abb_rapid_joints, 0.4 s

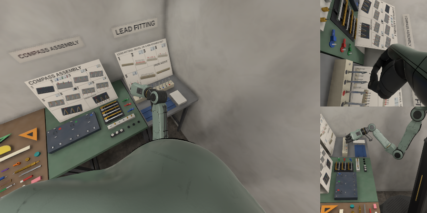R joints -17 9 120 39 -73 -86, 589 292 928, 73 25 -64, -16 97 19, 0, tips 23 48 129, 26 61 130, 8 53 80, -13 50 71. Torso joints 563. Base. Head 14 56. Camera 99 18 1531, 54 14 -83, 25 -97 0
MoveAbsJ [-17.1,9.2,119.7,39.1,-73.2,-86.2], vmax, fine, tool0;
g_MoveTo 0.0;
Set_thumb [22.6,48.0,128.8];
Set_index [25.7,61.3,130.4];
Set_middle [8.3,52.7,79.8];
Set_ring [-13.3,50.4,70.8];
Set_torso [562.8];
Set_base [0.0,0.0,0.0];
Set_head [14.3,56.2];

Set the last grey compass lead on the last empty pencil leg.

MoveAbsJ [-19.2,11.5,114.6,37.9,-69.7,-87.0], vmax, fine, tool0;
Set_thumb [24.1,51.2,127.5];
Set_index [26.3,57.5,128.1];
Set_middle [8.3,52.7,79.1];
Set_ring [-13.3,50.4,70.9];
